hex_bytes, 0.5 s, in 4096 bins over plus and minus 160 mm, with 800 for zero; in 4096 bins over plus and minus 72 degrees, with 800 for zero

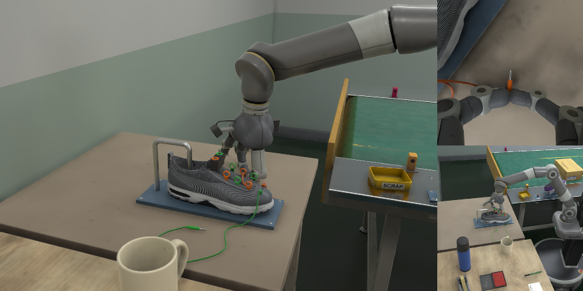R 74 437 882, -5 99 11, -31 -12 94, 0, tips 0 -12 158, 30 108 170, 0 9 161, -30 110 168. Camera 452, 0 37 93, 100 -1 0

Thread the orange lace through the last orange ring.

85567542A6C5851674FFF8008008008007A3836800800800800788842
